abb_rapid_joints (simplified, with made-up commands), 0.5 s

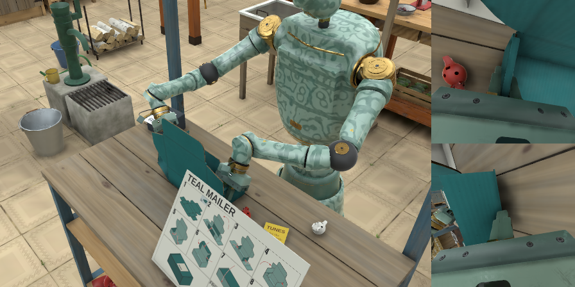R joints 55 30 -32 68 112 -97 38, 599 -196 67, 12 67 -73, 14 -74 -65, 0. L joints 71 23 -80 85 65 -91 97, 605 111 28, 48 5 -87, 10 -100 0, 9. Torso joints 309. Base. Camera 1201 858 1001, -48 -63 -61, -79 61 -1
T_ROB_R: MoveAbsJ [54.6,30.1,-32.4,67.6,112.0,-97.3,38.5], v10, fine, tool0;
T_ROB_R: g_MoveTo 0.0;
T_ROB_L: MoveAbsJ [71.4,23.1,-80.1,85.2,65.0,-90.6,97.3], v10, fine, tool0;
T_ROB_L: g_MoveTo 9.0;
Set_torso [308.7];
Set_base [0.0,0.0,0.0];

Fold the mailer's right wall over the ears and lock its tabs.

T_ROB_R: MoveAbsJ [54.1,29.6,-31.8,67.4,113.2,-96.7,37.8], v20, fine, tool0;
T_ROB_R: g_MoveTo 0.9;
T_ROB_L: MoveAbsJ [71.2,23.0,-80.2,85.6,63.8,-90.1,97.9], v10, fine, tool0;
T_ROB_L: g_MoveTo 0.0;
